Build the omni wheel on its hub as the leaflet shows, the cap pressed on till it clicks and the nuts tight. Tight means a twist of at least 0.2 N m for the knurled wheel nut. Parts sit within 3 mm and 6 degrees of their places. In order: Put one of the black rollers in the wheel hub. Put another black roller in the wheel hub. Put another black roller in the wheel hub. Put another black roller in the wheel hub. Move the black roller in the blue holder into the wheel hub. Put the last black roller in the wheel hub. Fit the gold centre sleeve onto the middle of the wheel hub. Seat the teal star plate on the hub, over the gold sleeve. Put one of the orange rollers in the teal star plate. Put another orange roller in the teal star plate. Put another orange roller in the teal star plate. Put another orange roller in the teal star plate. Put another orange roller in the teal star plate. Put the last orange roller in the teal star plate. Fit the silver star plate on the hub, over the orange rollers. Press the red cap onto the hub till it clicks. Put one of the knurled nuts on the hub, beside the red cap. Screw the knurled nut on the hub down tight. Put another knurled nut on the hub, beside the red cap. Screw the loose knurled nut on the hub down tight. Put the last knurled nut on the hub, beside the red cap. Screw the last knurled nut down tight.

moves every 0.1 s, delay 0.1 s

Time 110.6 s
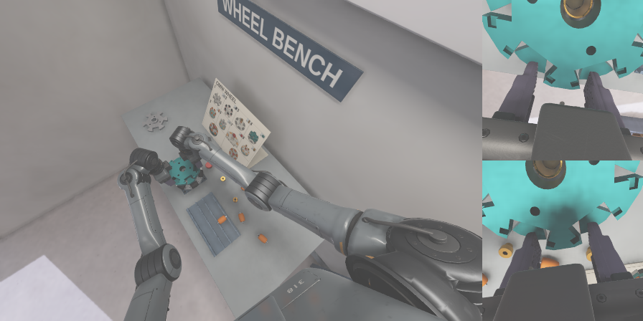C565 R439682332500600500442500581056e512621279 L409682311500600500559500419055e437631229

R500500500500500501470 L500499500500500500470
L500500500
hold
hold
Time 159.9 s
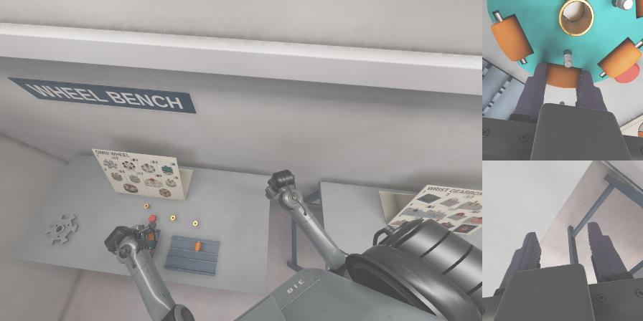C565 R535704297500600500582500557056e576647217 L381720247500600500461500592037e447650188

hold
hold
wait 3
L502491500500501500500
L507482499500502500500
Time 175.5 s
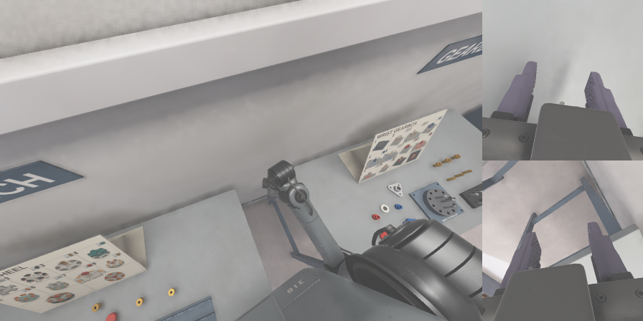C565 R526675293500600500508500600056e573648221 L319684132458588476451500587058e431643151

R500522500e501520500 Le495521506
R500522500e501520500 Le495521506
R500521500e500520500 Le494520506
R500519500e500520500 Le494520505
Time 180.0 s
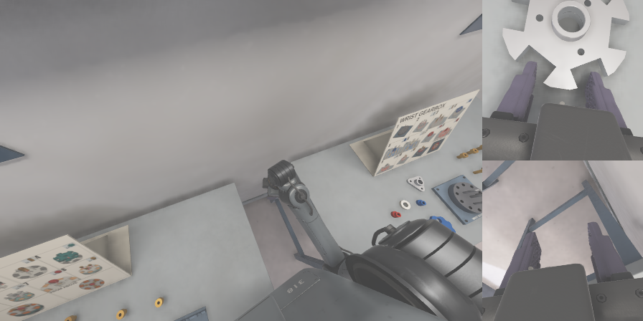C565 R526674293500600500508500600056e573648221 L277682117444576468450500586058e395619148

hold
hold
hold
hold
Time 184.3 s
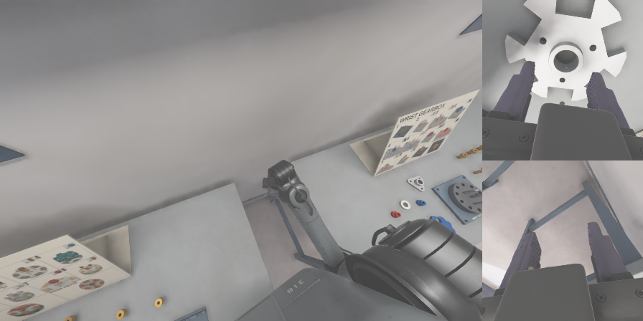C565 R526674293500600500508500600056e573648221 L313673128500600500418500557062e397625157

hold
hold
L499508501
L499515501499500501500
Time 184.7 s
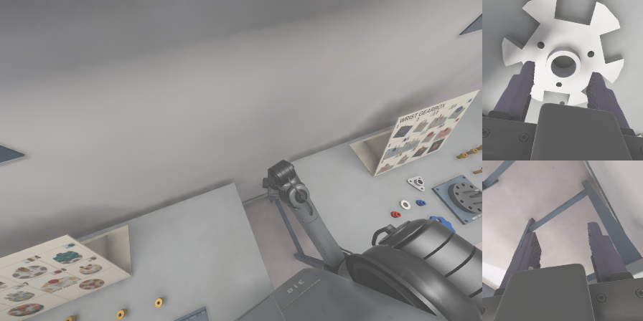C565 R526674293500600500508500600056e573648221 L312674127500600500416500554062e396624157

L500516500
L501514500
L500508500
hold
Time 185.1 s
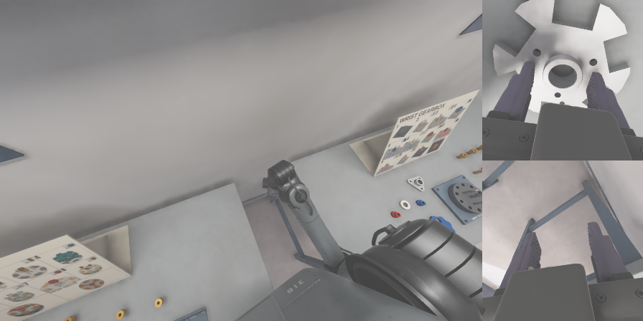C565 R526674293500600500508500600056e573648221 L312681127500600500416500554062e397625156

hold
L500500500500500500468
hold
hold
hold
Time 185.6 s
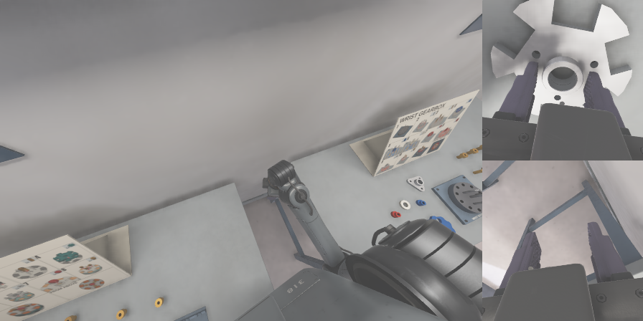C565 R526674293500600500508500600056e573648221 L312682127500600500416500554048e397625156

hold
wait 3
R500499500 L499499500
R500495500e500495500 L499495500e499494499
R500489500e500489500 L500489500e500488499
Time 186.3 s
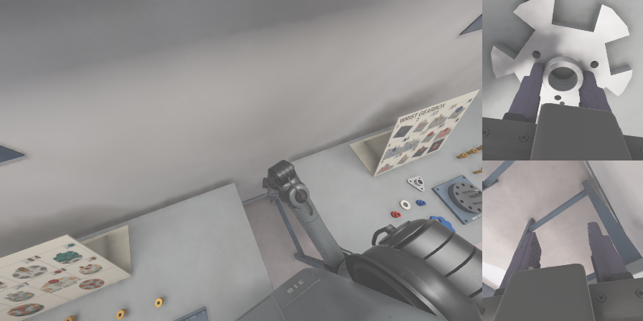C565 R526674293500600500508500600056e573649221 L312682127500600500416500554044e397625156

R499484500e500483500 L499482499e500483499
R499481500e500481500 L499477499e500480500
R499476500e499480501 L499472500e499479501
R499475500e499480501 L499472500e499479501
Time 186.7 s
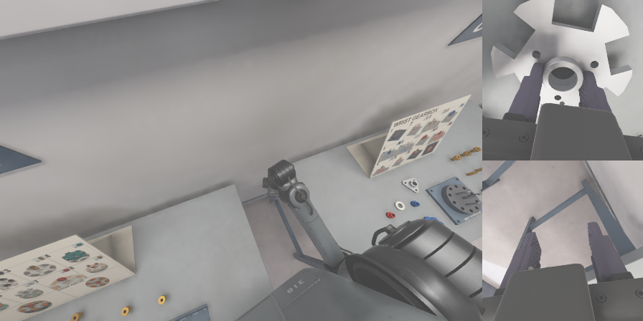C565 R526674293500600500508500600056e573650221 L312681127500600500416500554044e397626156

R499476500e499480501 L499475500e500479501
R500478500e500479500 L500477500e500479500
R500480500e500479500 L500478500e500479500
R500480500e500479500 L499478499e500479500
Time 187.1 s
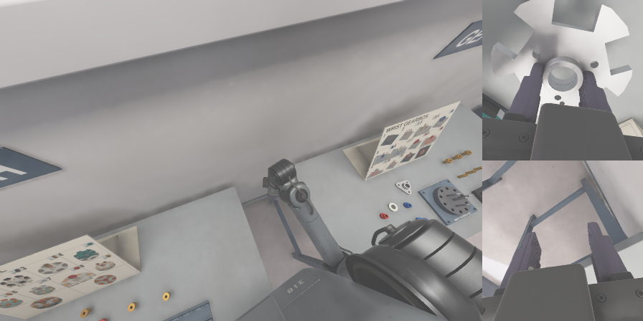C565 R526672293500600500508500600056e572650222 L312680127500600500416500554044e397626156

R500481499e501479499 L499479500e500479500
R499480500e501479500 L499479500e500479500
R499479500e500479500 L500478499e500479500
R499479500e500479500 L500477500e500479500
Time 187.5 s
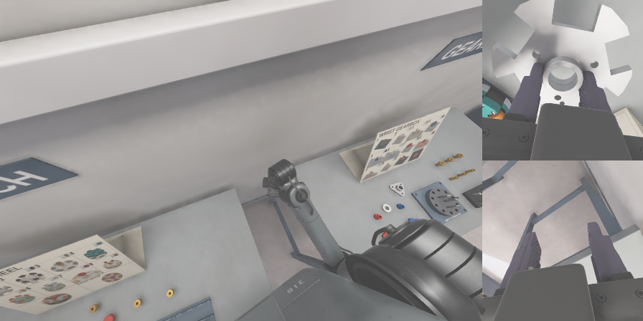C565 R526672293500600500508500600056e573649222 L311680127500600500416500554044e397625156

R500480500e500479500 L499478500e500479500
R500480500e500479499 L500479500e500479500
R500479500e500479500 L500478500e500479500
R499479499e500479500 L499477499e500479500
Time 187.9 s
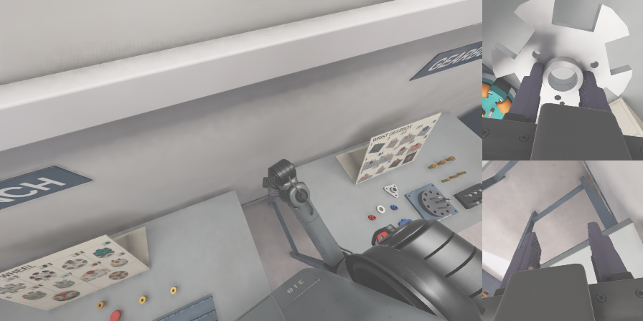C565 R526673293500600500508500600056e572650222 L312680127500600500416500554044e397626156

R499479500e500480500 L499477500e500479500
R500480500e500480500 L499478500e500480500
R500481500e500480500 L500479500e500480500
R500483500e501480499 L500482500e500480500
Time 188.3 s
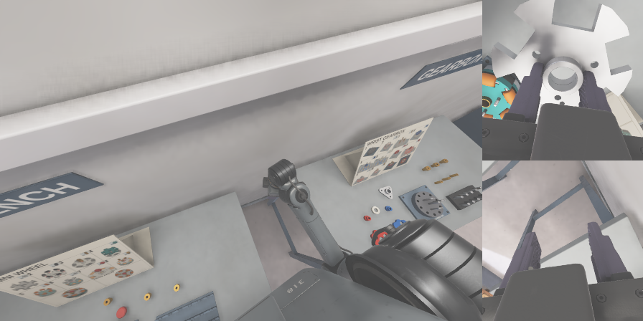C565 R526672293500600500508500600056e572650222 L312680127500600500416500554044e397626156

R499488500e501480498 L499486499e500481499
R500494500e501488498 L500492500e500488500
R500498499
hold
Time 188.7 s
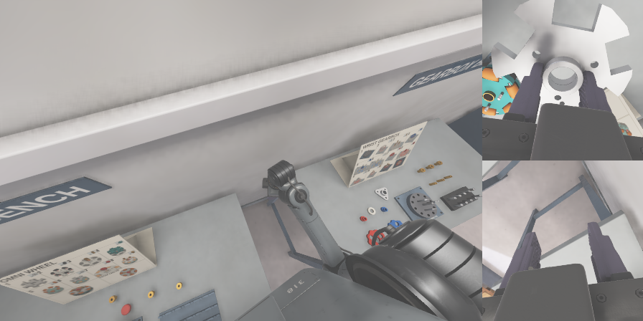C565 R526675293500600500508500600056e573648221 L312682127500600500416500554044e397625156

hold
hold
hold
L508504502
L519511506500501500500
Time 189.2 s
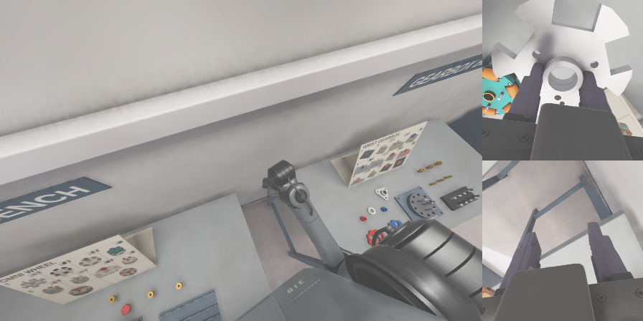C565 R526674293500600500508500600056e573648221 L312682127500600500416500554044e397625156

L532520511500502500500
L539524513500503500500
L543527514501503499500
L544526514501503499500
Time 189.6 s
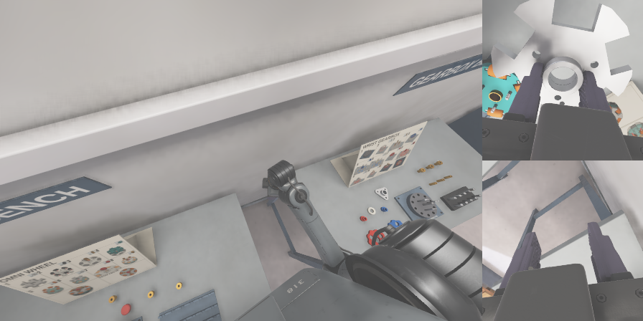C565 R526674293501600500508500600056e573648221 L324690131499600500417499556044e409636161

L545522515500503500500
L547519515500503500500
L549516516500503500500
L549513516500503499500
